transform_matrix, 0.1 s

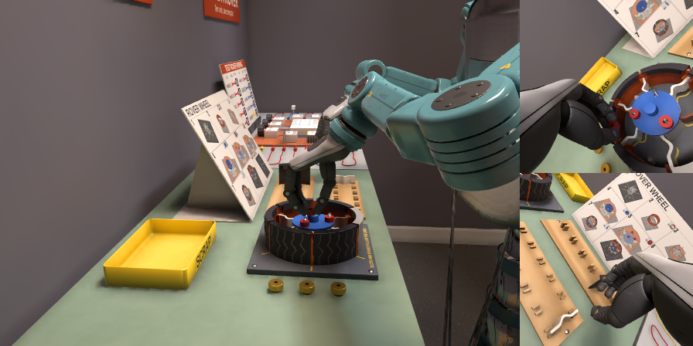R 381 -374 108, 0 0 -100, 94 34 0, 24, tips 15 27 124, 24 66 125, 6 66 125. L 438 116 102, 0 0 -100, -99 11 0, 8, tips 15 -34 124, 25 -58 126, 6 -57 125. Base. Camera 421 888 387, 13 -95 -27, -99 -13 -2
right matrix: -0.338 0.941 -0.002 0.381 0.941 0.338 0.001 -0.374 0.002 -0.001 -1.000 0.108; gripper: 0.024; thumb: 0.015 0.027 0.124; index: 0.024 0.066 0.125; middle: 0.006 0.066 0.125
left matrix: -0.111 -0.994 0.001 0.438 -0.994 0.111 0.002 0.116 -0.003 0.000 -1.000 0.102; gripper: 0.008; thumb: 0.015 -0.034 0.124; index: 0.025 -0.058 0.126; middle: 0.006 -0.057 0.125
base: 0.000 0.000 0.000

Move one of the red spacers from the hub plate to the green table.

right matrix: -0.338 0.941 -0.002 0.381 0.941 0.338 0.000 -0.374 0.001 -0.002 -1.000 0.108
left matrix: -0.348 -0.937 -0.007 0.428 -0.937 0.348 0.005 0.182 -0.002 0.008 -1.000 0.102; gripper: 0.000; thumb: 0.016 -0.046 0.121; index: 0.023 -0.052 0.124; middle: 0.006 -0.051 0.122
